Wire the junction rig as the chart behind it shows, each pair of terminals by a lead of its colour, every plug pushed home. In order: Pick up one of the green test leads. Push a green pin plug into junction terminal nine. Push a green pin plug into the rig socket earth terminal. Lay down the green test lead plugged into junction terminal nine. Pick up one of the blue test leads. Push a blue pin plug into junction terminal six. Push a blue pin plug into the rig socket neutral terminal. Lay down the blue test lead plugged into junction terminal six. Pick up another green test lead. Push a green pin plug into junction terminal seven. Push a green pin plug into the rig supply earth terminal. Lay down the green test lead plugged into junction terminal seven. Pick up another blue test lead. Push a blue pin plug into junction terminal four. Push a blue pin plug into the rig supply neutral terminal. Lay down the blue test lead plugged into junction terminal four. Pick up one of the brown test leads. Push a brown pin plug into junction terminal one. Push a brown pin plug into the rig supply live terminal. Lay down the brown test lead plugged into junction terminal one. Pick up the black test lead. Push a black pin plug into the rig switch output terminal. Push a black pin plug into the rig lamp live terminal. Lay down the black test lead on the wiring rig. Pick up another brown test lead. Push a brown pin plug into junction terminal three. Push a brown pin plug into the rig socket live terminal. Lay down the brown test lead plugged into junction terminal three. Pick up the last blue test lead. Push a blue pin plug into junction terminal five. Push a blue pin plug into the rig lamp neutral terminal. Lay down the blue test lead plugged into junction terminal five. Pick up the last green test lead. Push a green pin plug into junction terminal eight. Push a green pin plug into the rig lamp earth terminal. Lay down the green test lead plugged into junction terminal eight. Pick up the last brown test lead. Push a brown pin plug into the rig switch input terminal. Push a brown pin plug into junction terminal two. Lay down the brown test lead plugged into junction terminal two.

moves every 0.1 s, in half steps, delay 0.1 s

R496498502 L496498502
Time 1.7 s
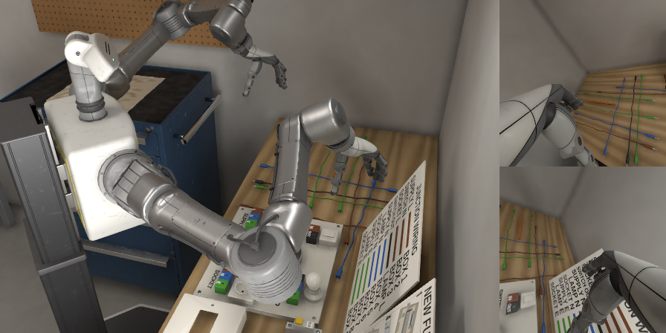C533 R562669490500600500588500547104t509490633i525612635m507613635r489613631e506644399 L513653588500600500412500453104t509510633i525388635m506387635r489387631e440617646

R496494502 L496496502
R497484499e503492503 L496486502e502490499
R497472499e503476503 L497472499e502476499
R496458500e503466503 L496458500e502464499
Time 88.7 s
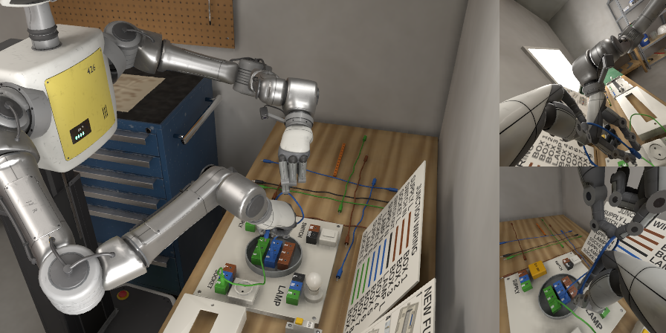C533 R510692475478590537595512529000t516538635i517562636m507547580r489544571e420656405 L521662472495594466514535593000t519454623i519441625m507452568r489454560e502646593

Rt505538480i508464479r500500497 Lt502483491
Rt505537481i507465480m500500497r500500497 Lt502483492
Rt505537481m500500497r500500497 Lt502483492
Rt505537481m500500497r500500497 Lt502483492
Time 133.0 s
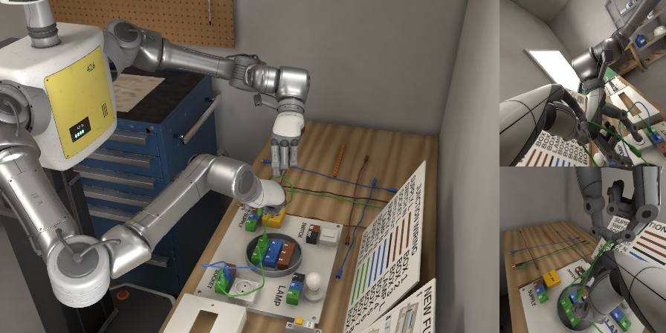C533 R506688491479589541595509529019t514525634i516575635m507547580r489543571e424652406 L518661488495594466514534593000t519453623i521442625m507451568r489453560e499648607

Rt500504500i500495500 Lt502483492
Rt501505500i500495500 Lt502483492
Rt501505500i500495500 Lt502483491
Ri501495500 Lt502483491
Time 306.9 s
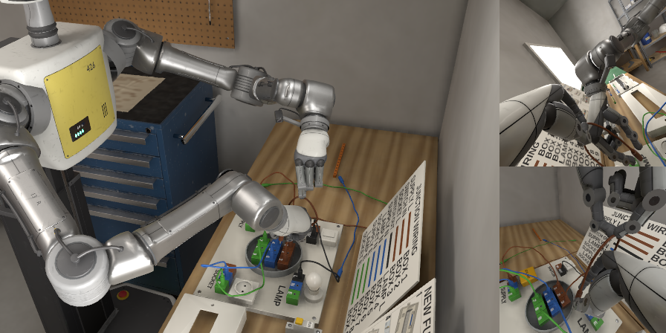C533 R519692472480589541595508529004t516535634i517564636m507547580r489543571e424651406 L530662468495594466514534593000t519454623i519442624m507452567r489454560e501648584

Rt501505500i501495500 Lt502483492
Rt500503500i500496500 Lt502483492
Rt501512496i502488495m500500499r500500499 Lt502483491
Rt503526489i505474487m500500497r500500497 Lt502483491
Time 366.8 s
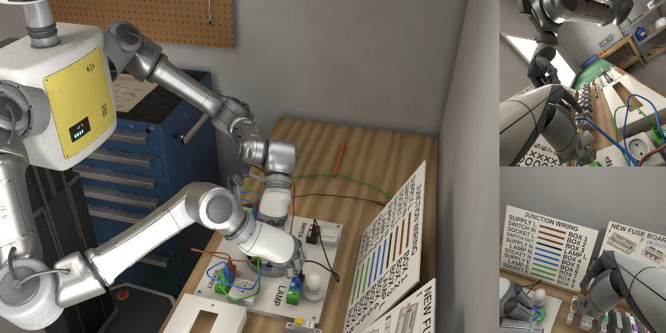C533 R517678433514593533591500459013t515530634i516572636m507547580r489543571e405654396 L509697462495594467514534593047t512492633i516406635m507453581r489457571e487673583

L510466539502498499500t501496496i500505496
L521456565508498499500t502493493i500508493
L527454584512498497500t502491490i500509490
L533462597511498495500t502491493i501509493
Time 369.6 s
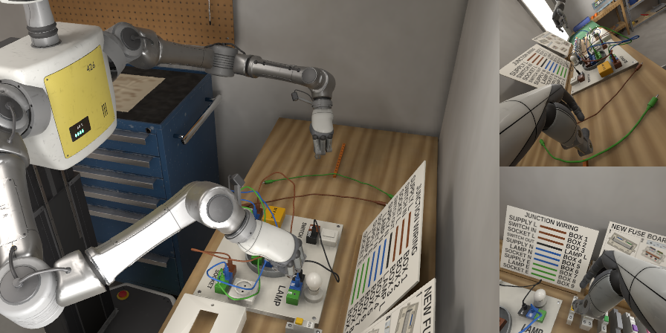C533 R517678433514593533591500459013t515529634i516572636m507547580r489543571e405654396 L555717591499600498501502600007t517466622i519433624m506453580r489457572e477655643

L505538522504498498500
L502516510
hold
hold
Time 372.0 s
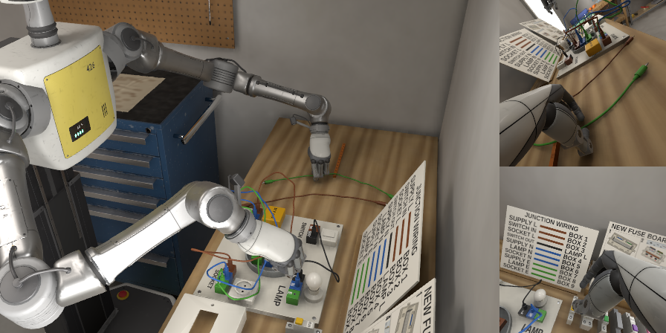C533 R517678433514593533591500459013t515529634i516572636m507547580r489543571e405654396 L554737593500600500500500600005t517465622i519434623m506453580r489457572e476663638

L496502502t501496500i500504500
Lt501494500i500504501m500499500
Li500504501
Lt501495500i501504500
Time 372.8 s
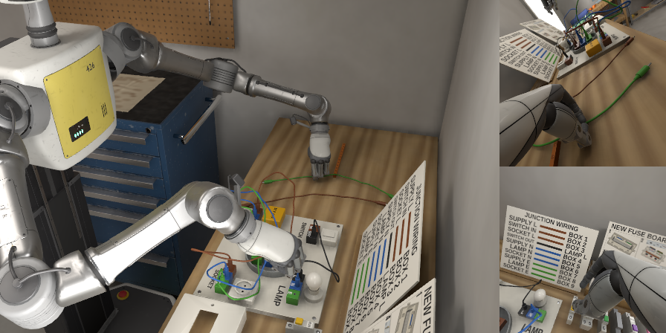C533 R517678433514593533591500459013t515529634i516572636m507547580r489543571e405654396 L554737593500600500500500600000t519456624i519440624m506453580r489457572e476663638

Lt501492497i501507497m500500499r500500498
Lt502487494i503513494m500500496r500500497
Lt502483492i503516492r500500497
L496502502t502484493m500500497r500500497
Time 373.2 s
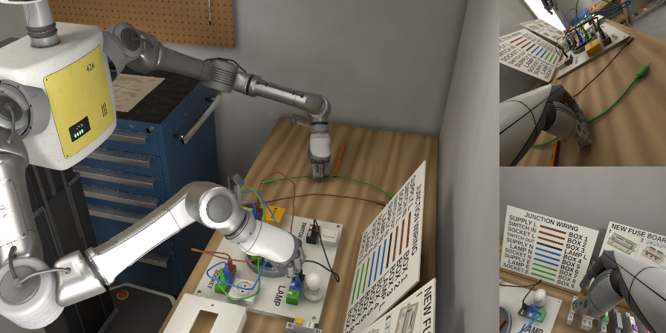C533 R517678433514593533591500459013t515530634i516572636m507547580r489543571e405654396 L554737593500600500500500600000t519454623i521441624m506453577r489457569e476663638

Lt502485493m500500497r500500497
Lt502485493m500500497r500500497
Lt502485493i502515492m500500497r500500497
Lt502485493m500500497r500499497
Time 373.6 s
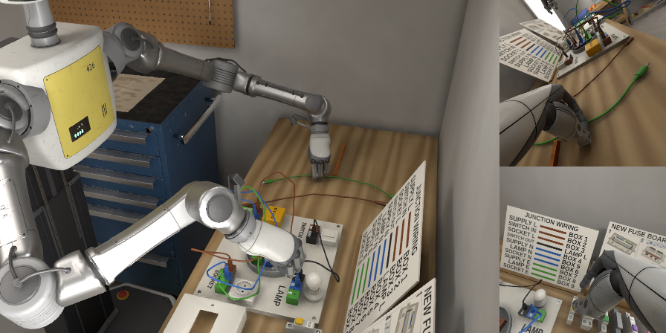C533 R517678433514593533591500459013t515529634i516572636m507547580r489543571e405654396 L554737593500600500500500600000t519454623i520441624m507453573r489456565e476663638

Lt502484493m500500497r500499497
Lt502484493m500500497r500499497
L499496503t502484493m500499497e507492497
L499490503t502484493r500499498
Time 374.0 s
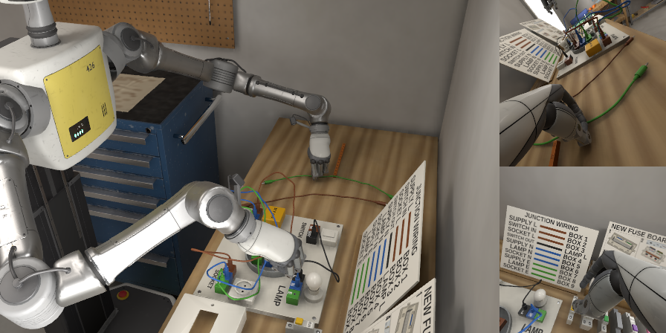C533 R517678433514593533591500459013t515529634i516572636m507547580r489543571e405654396 L554737593500600500500500600000t519454623i520442624m507452569r489455562e476662638

L498476501t502484493m500499498
L496460500t502484492r500498499
L495442498t502484492
L495426493497502499500t502484493
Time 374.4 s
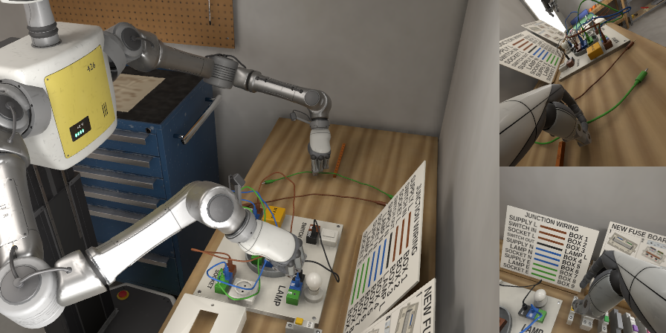C533 R517678433514593533591500460013t515530634i516572636m507547580r489543571e405654396 L554730593500600500500500600000t519454623i520442624m507451567r489453560e476659642

L493410490496502500500t502484493
L492398486494502501500t502484493
L492388486494502501500t502484492
L492386486494502501500t502484492
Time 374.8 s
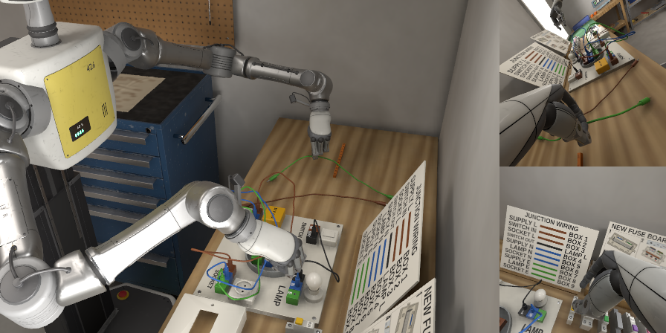C533 R517678433514593533591500460013t515529634i516572636m507547580r489543571e405654396 L553710590501600497502503600000t519454623i520442624m507451567r489453560e475651648

R498498505500496500500 L492386486494502501500t502484493e513452514
R500500515500490500500 L491386484494504502500t502484493e513452510
R506502530499482498500 L489386485494504502500t502484493e514452507
R510506544499474498500 L491388484494502501500t502484492
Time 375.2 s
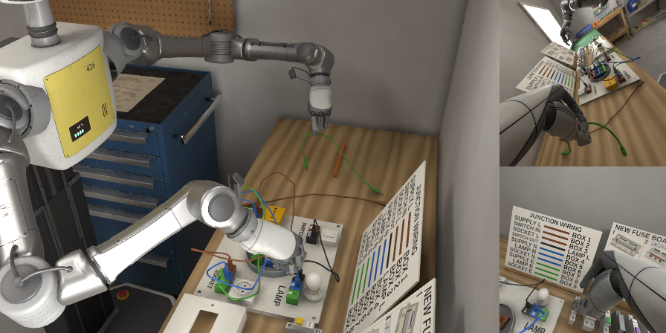C533 R518678437512593533594500466013t515529634i516572636m507547580r489543571e406654397 L551687587500600493504507600000t519454623i520442624m507451567r489453560e476641652

R509508553500468500500 L492386486492502501500t502484492
R510506554500466500500 L490386487t502484493
R510504554502466499500 L491388484494502501500t502484493
R510506554502468499500 L490388482494502501500t502484493
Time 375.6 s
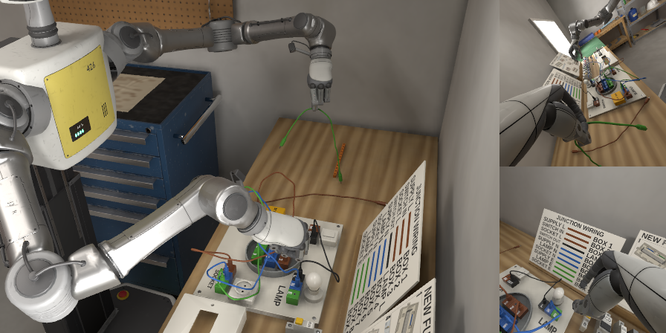C533 R520680448504594535599500489013t515529634i516572636m507547580r489543571e412653399 L550664584500599489505511599000t519454623i520442624m507451567r489453560e478632653

R510506554500468500500 L487388479492504501500t502484492
R510506554500468500500 L485390474t502484492e521456487
R512506554500466500500 L482394464494502501500t502484493
R510506554502466499500 L477398451492502501500t502484493
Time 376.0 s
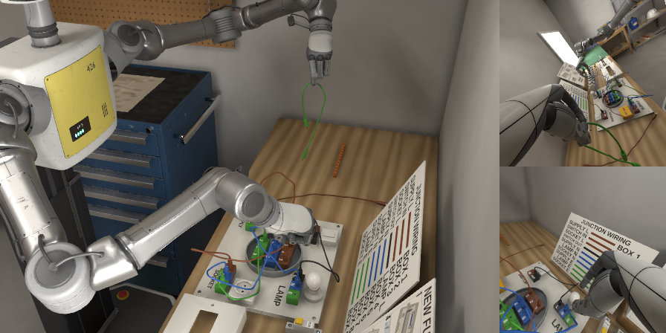C533 R523682460495594535599500513013t515529634i516572636m507547580r489543571e420651403 L548641579499599485507515599000t519454623i520442624m507451567r489453560e481623652

R510504554502468499500 L470410439492504501500t502484493
R510506554500468500500 L464422426492504501500t502484492
R510506554500468500500 L460438415492502501500t502484492
R510504554500468500500 L456452408492502501500t502484493
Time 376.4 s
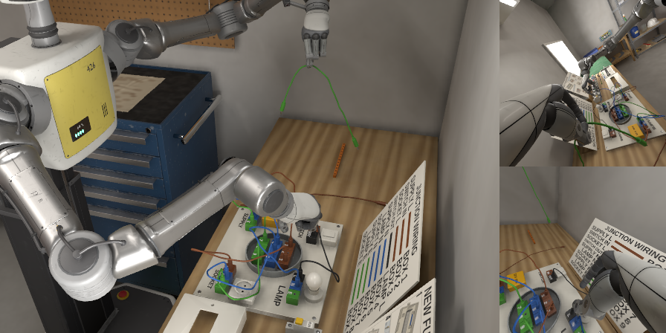C533 R525683471487593533593500536013t515530634i516572636m507547580r489543571e428650409 L541625564498598479509521597000t519454623i520442624m507451567r489453560e486619647

R510506554502468499500 L455466404494502501500t502484493
R510504554501468497500 L452476399494502501500t502484493e527502462
R508504544499474498500 L452484399492502501500t502484492
R504500531500482500500 L450490397492504501500t502484492
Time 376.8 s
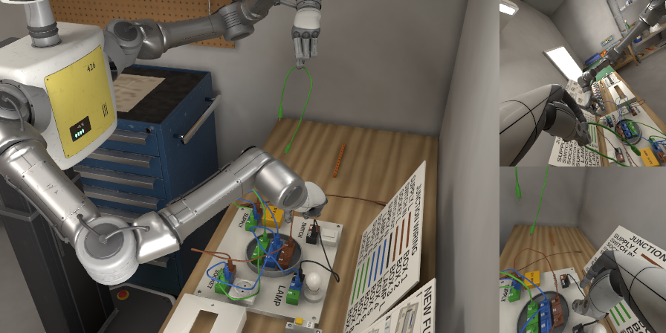C533 R528685482480593530583500556013t515530634i516572636m507547580r489543571e437648417 L532620543497597475510525596000t519454623i520442624m507451567r489453560e491619639

R500500515500490500500 L452494397494502501500t502484493
L451492395493502499500t502484493
R497498499 L451492395491502499500t502484493
L451492395t502484492
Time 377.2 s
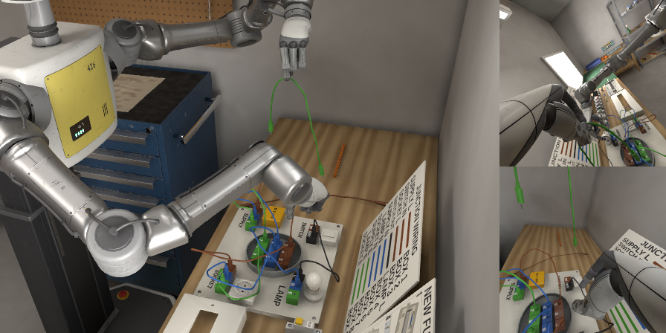C533 R528685484479593529580500559013t515529634i516572636m507547580r489543571e439648419 L522618522496596472512529595000t519454623i520442624m507451567r489453560e498621628

L453492400494502501500t502484492
L456494408494502501500t502484493
L464496420494502501500t502484493
L470496435t502484493
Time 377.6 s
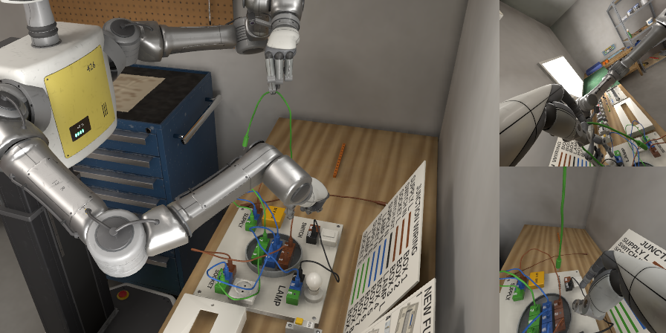C533 R528685484479593529581500559013t515529634i516572636m507547580r489543571e439648419 L514617503495595468513532594000t519454623i520442624m507451567r489453560e503622615

L476496454496500500500t502484492
L483496470t502484492e507500475
L489498485t502484493e503498488
L496498495497500499500t502484493
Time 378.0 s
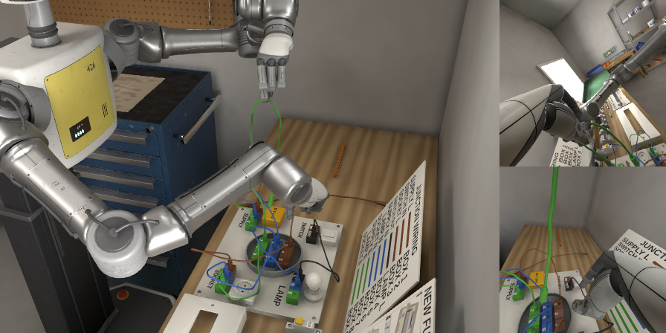C533 R528685484479593529581500559013t515529634i516572636m507547580r489543571e439648419 L511617495495594467513533593000t519454623i520442624m507451567r489453560e505621609

L497498499t502484493
Lt502484492
Lt502484492
Lt502484493
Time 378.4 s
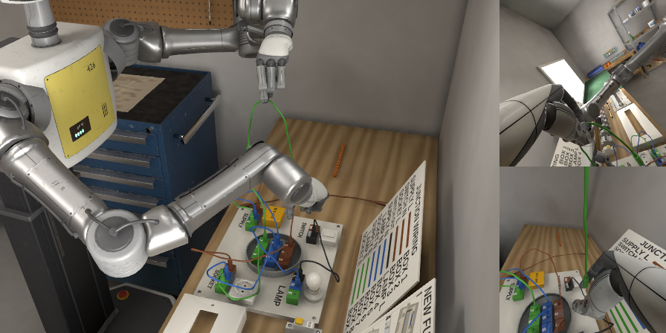C533 R528685484479593529581500559013t515529634i516572636m507547580r489543571e439648419 L511617495495594466514534593000t519454623i520442624m507451567r489453560e504622610

Lt502484493
R495498498 L496498502t502484493
Lt502484492
Lt502484492
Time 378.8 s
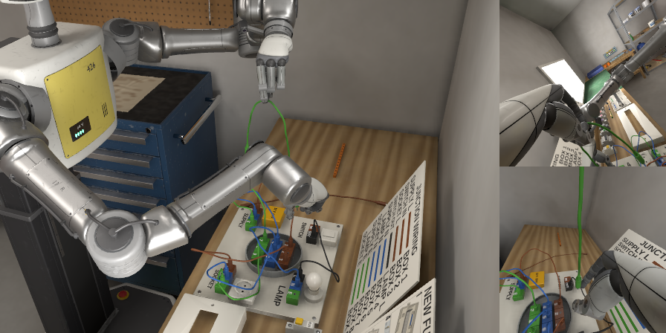C533 R528685484479593529581500559013t515529634i516572636m507547580r489543571e438648419 L511617495495594466514534593000t519454623i520442624m507451567r489453560e504622610

R497498499 Lt502484493
Lt502484493
Lt502484493
Lt502484492
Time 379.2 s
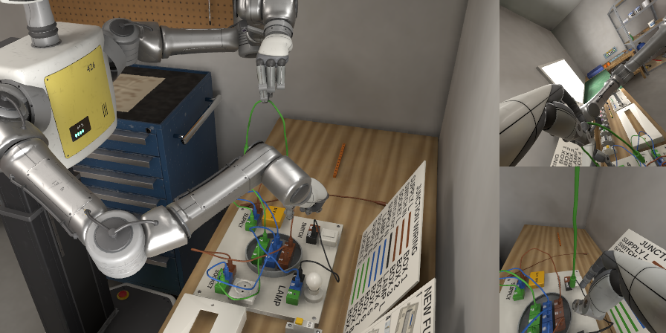C533 R528685484479593529581500559013t515529634i516572636m507547580r489543571e438648419 L511617495495594466514534593000t519454623i520442624m507451567r489453560e504622610

Lt502484492
Lt502484493
Lt502484493
Lt502484493
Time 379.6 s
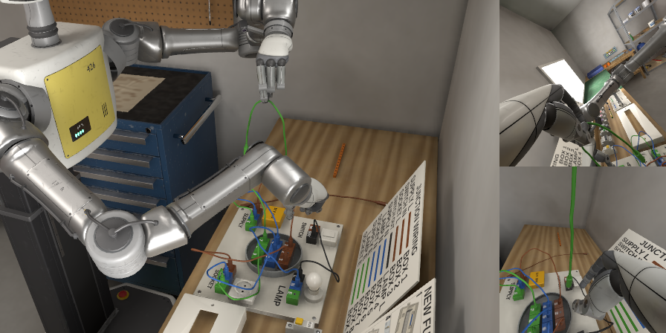C533 R528685484479593529581500559013t515529634i516572636m507547580r489543571e438648419 L511617495495594466514534593000t519454623i520442624m507451567r489453560e504622610

Lt502484492
Lt502484492
Lt502484493
Lt502484493
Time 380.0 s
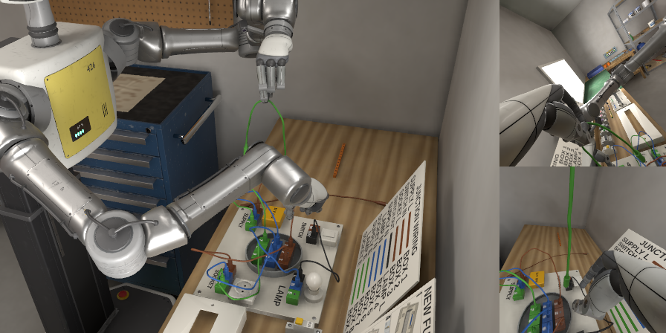C533 R528685484479593529581500559013t515529634i516572636m507547580r489543571e438648419 L511617495495594466514534593000t519454623i520442624m507451567r489453560e504622610

Lt502484493
Lt502484492
Lt502484492
Lt502484493
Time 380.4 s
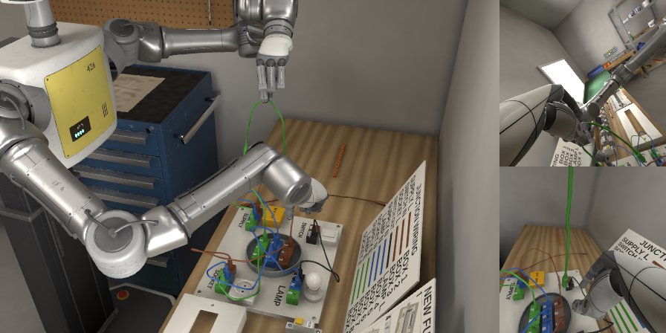C533 R528685484479593529581500559013t515529634i516572636m507547580r489543571e438648419 L511617495495594466514534593000t519454623i520442624m507451567r489453560e504622610

Lt502484493
Lt502484493
Lt502484492
Lt502484492
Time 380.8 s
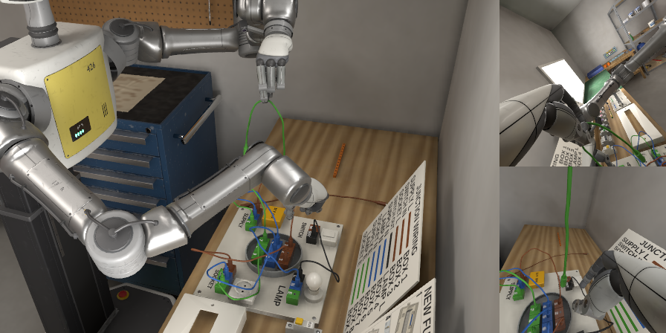C533 R528685484479593529581500559013t515529634i516572636m507547580r489543571e438648419 L511617495495594466514534593000t519454623i520442624m507451567r489453560e504622610

Lt502484493
Lt502484493
Lt502484493
Lt502484492
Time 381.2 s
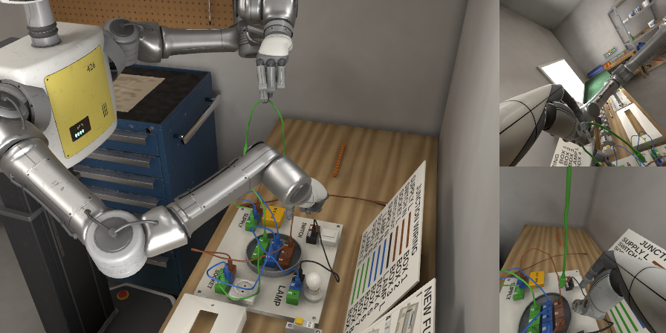C533 R528685484479593529581500559013t515529634i516572636m507547580r489543571e438648419 L511617495495594466514534593000t519454623i520442624m507451567r489453560e504622610

R496496502t500499500i500501500 Lt502484492
R491486508t499496500i500504500 Lt502484493
R486474517 Lt502484493
R475470528501500497500 Lt502484493
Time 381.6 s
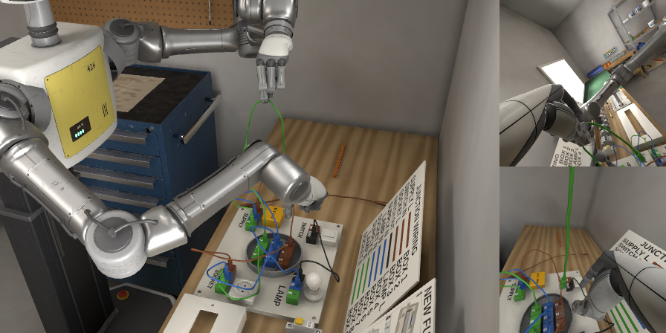C533 R527683485479593529581500559018t515526635i516575636m507547580r489543571e438647418 L511617495495594466514534593000t519454623i520442624m507451567r489453560e504622610

R470476537e498496494 L496498500t502484492
R472486531t500499500 Lt502484492
R483492520 Lt502484493
R491498510 Lt502484493
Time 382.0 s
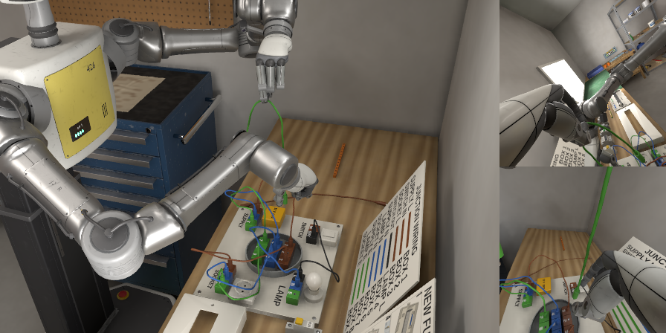C533 R522679491480594529581499559020t514525634i516576636m507547580r489543571e437647417 L510617495495594466514534593000t519454623i520442624m507451567r489453560e504622610

Lt502484493
Lt502484492
Lt502484492
R496498500t501503500i500497500 Lt502484493
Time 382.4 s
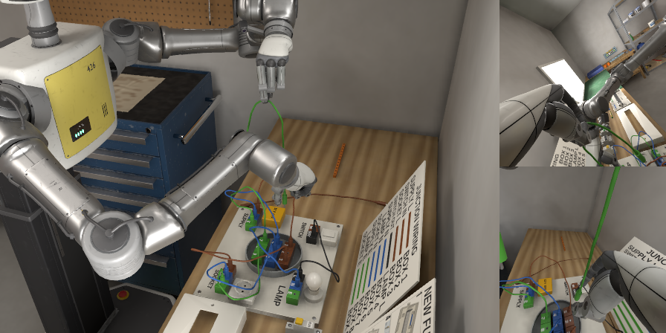C533 R522679492480593529581499559020t514525634i516576636m507547580r489543571e437647417 L511617495495594466514534593000t519454623i520442624m507451567r489453560e504622610

R494500501503498503500t501506500i500493500 Lt502484493
R493500503506498504500t501506500 Lt502484493
R493500503t501505500i500493500 Lt502484492
Rt501505500i501493500 Lt502484492
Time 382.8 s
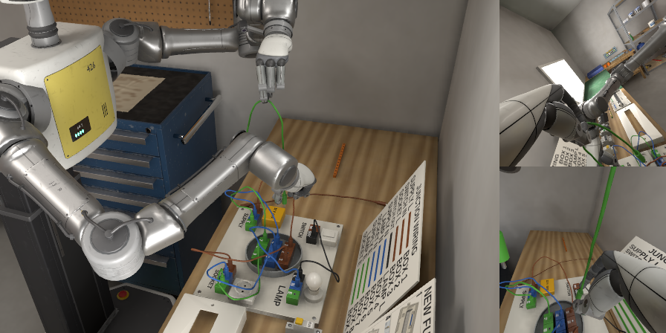C533 R521680492478592532580499560010t515531634i516569636m507547580r489543571e437648417 L511617495495594466514534593000t519454623i520442624m507451567r489453560e504622610

Rt501505500i501493500 Lt502484493
Rt501505500i501493500 Lt502484493
Rt501505500i501493500 Lt502484493
Rt500503500 Lt502484492
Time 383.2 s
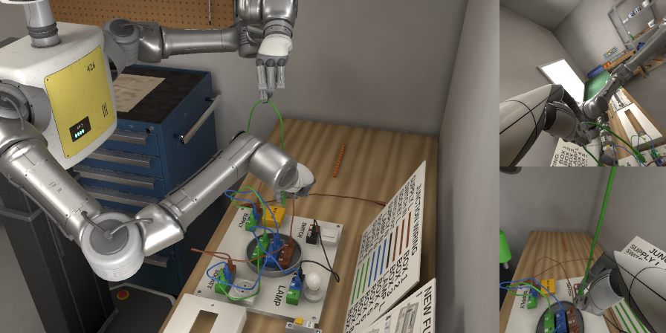C533 R521680492478592532580499560002t516536635i517562637m507547580r489543571e437648417 L511617495495594466514534593000t519454623i520442624m507451567r489453560e504622610

Rt501514495i502484493m500500498r500500499 Lt502484492
Rt503528488i505471485m500500496r500500497 Lt502484493
Rt505539480i508463477 Lt502484493
Rt505538481i508465479m500500497r500500497 Lt502484493
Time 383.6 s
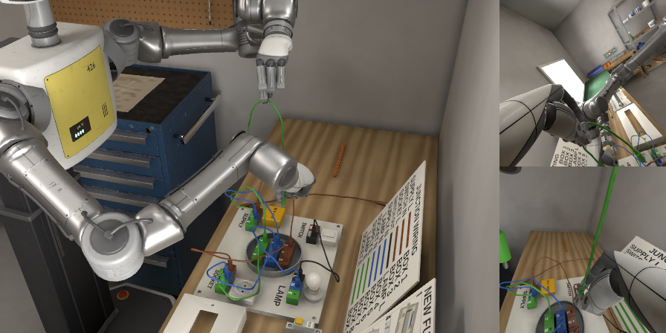C533 R521680492478592532580499560000t516538634i518558636m507547577r489543569e437648417 L511617495495594466514534593000t519454623i520442624m507451567r489453560e504622610

Rt505538481i508464479m500500497r500500497 Lt502484492
Rt505538481i508463478m500500497r500500497 Lt502484492
Rt505537481m500500497r500501497 Lt502484493
Rt505538481m500500497r500501497 Lt502484493
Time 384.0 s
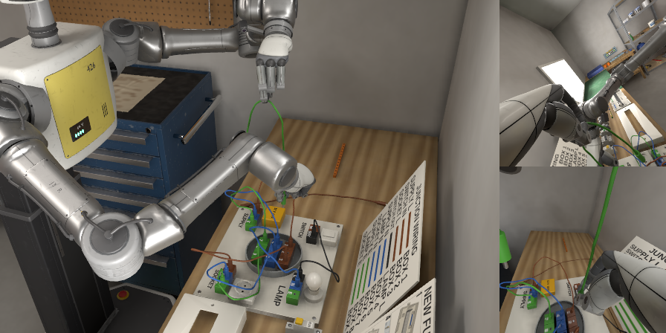C533 R521680492478592532580499560000t517538634i518559636m507547573r489544565e437648417 L511617495495594466514534593000t519454623i520442624m507451567r489453560e504622610

R497498499501502502500t505537481m500500497r500501497 L498500501t502484493
R494500501500508500500t505537481m500500497r500501497 L500506504t502484492
R488502503500514500500t505537481m500500497 L501512508t502484492
R481506506500524500500t505537481m500501498r500501498 L504520514t502484493
